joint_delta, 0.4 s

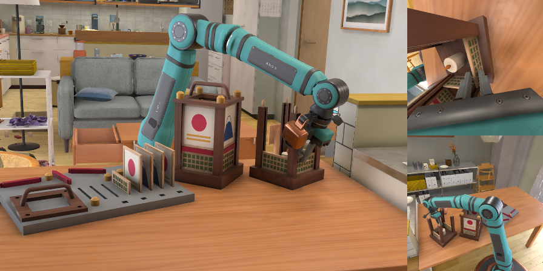R joints -25 14 96 3 91 97, 634 286 94, -36 -11 -93, 88 28 -38, 18. Camera 1846 -696 519, -86 45 -24, 46 89 3

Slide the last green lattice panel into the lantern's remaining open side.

R501486451500563503500
